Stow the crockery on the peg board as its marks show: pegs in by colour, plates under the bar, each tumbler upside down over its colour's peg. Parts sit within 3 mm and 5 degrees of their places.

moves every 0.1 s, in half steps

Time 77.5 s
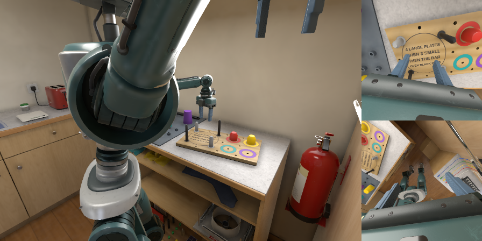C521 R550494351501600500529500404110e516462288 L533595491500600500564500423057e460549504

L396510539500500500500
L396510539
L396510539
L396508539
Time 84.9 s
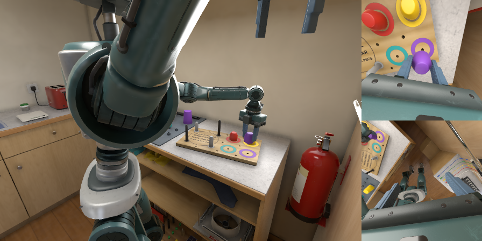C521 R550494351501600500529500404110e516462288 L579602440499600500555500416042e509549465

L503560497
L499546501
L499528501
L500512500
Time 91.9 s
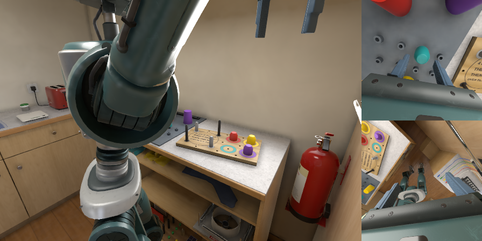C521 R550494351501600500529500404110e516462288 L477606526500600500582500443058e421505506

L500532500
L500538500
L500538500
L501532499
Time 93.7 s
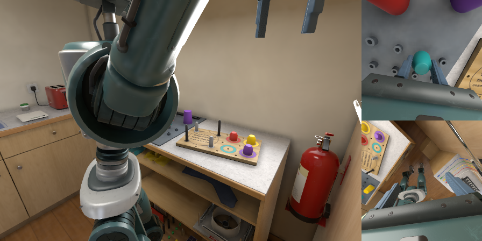C521 R550494351501600500529500404110e516462288 L477612525500600500582500443042e422510507

L513442490
L527444476
L543458461
L562474443
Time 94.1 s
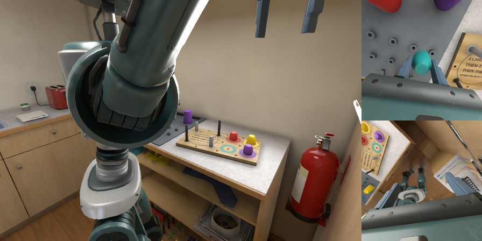C521 R550494351501600500529500404110e516462288 L484601520500600500583500444042e421506506

L575488431
L584496425
L585498424
L585498424500502500500
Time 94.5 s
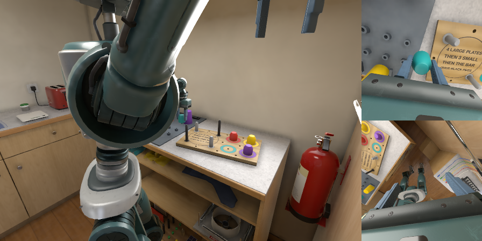C521 R550493351501600500529500404110e516462288 L501600504500600500582500443042e428522509

L584500422
L584500422
L585498424
L585498424
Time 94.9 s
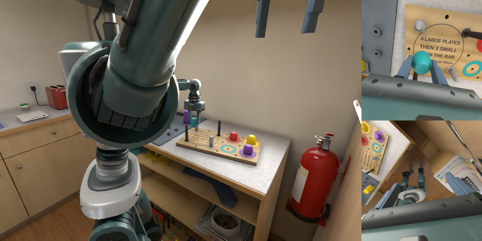C521 R550493351501600500529500404110e516462288 L519600488500600500582500443042e444544507

L584498422500502500500
L584498422
L584498422
L584498422
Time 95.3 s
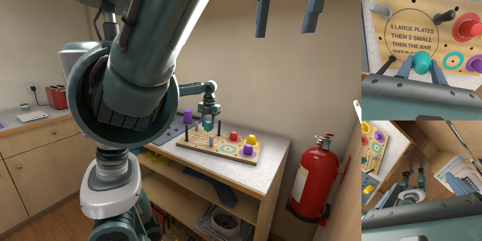C521 R550493351501600500529500404110e516462288 L534600473499600500582501442042e465556498

L582498424
L584500425
L578506431501502499500
L563518442e563500453
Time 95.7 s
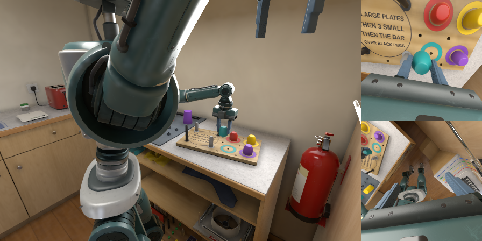C521 R550494351501600500529500404110e516462288 L552600458499600501581501442042e485559486

L545530457
L526542478
L510546490
L503538497
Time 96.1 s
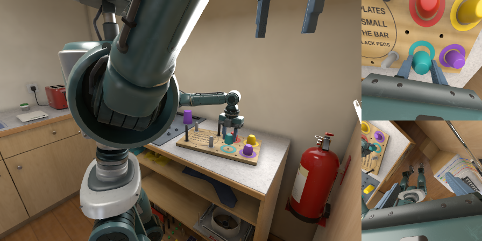C521 R550494351501600500529500404110e516462288 L558608452500600501581501442042e490561480

L501522499
hold
hold
hold
L500502500
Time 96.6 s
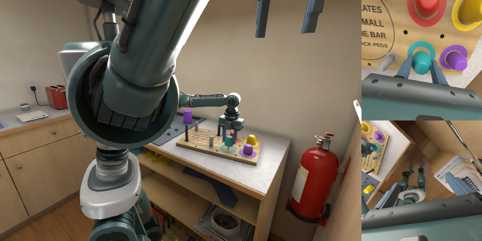C521 R550494351501600500529500404110e516462288 L559611451500600501581500442042e490562479

L499506499
L497510497499498501500
L499510499500490500500
L500510500500484500500
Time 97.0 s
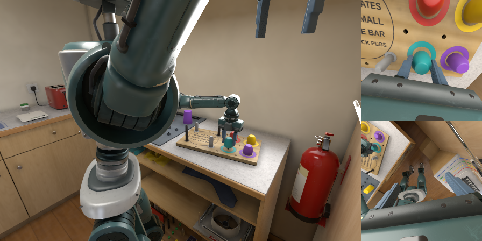C521 R550494351501600500529500404110e516462288 L558613451500600501584500446042e489563479

L500510500500480500500
L499510501500480500500
L499510501500482500500
L500510500500482500500
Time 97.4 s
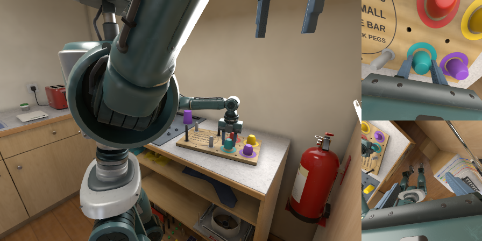C521 R550494351501600500529500404110e516462288 L558615451500600500590500456042e489564478

L500510500500480500500
L500510500500480500500
L499510499500482500500
L499508499500484500500
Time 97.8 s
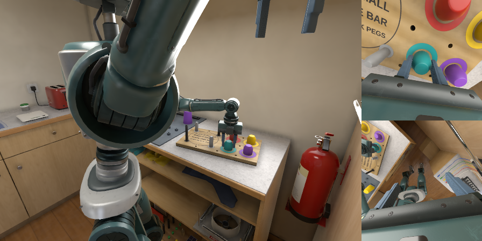C521 R550494351501600500529500404110e516462288 L558617451500600500596500471042e488566477

L500504500
hold
hold
L500504500500500500516
hold
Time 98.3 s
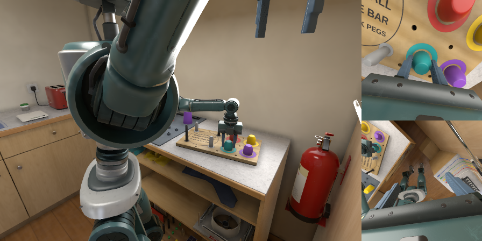C521 R550494351501600500529500404110e516462288 L558617451500600500596500473046e488566477

hold
hold
L501496499
L501486499
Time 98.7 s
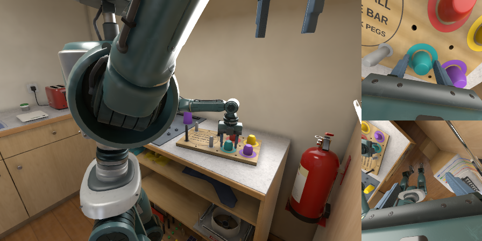C521 R550493351501600500529500404110e516462288 L558618451500600500596500473058e488566477

L500470500
L497452503500502500500
L493440510501506501500
L483440522503512500500
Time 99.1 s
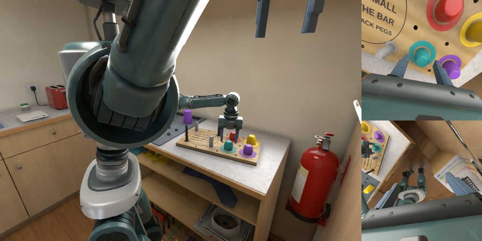C521 R550494351501600500529500404110e516462288 L558608452500600501596500471058e489564479

L471448536504520499500
L457462553509528497500
L451474564510532499500
L446482568510536499500
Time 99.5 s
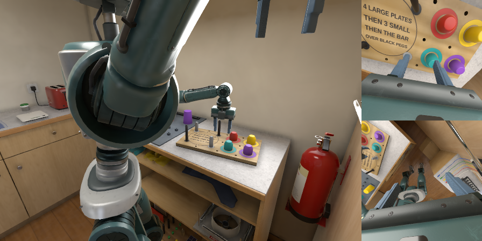C521 R550494351501600500529500404110e516462288 L551600460502600505590500457058e481560488

L445482570511538497500e434468558
L445482570511538497500
L445482570510536499500
L445482570510536499500
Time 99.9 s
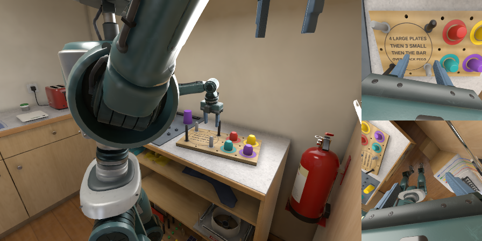C521 R550494351501600500529500404110e516462288 L538596477506599512573504432058e467553499

L446480571511538497500
L445480570511538497500
L445480570510538496500
L445482570510536496500
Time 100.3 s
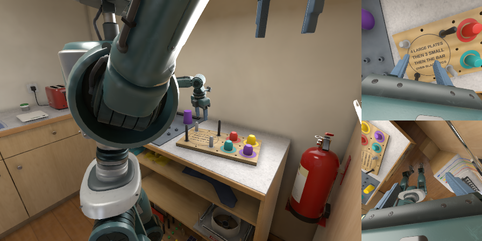C521 R550494351501600500529500404110e516462288 L526592492513598517551508415058e449543507

L445480570511536497500
L446480568511538497500
L446480568511538497500
L446482568511538497500
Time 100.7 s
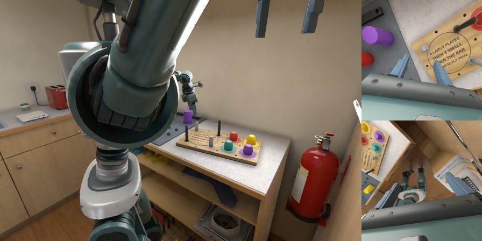C521 R550494351501600500529500404110e516462288 L515587506521596521527515405058e431525510

L446482568510536499500
L446480568510536499500
L445480570511538497500e447414471
L446480568511538497500e454430469
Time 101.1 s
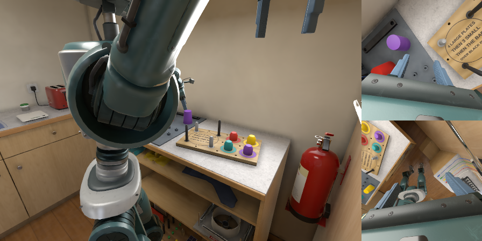C521 R550494351501600500529500404110e516462288 L503583521527594521500522402058e418505505

L446480568510538496500e460444469
L445480567511538497500
L445480567511538497500
L446480565511538497500
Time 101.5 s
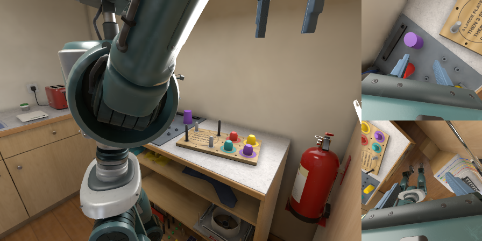C521 R550493351501600500529500404110e516462288 L493580533534592520478529407058e410495499

L449482563511538497500
L454484556511534497500
L464488543509528497500
L475490529506518500500
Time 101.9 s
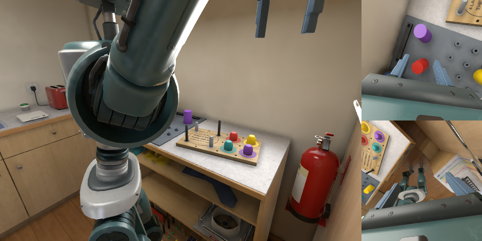C521 R550493351501600500529500404110e516462288 L482576547542589517455536419058e404497496

L487494515503510500500
L496498507
hold
hold
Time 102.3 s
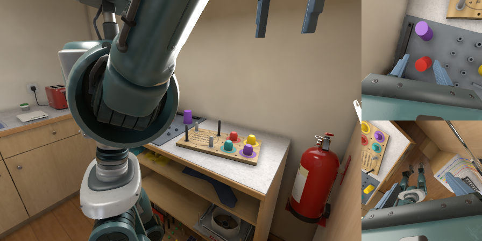C521 R550494351501600500529500404110e516462288 L480575549543589516451537421058e403498496

hold
B499501500
B497504500
B494509500
B490514500
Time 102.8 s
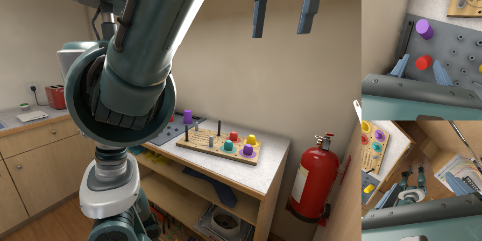C521 R548494352501600500529500404110e514462289 L478575550543589516451537421058e402498497

B487520500
B484525500
B481529500
L499502501 B478531500
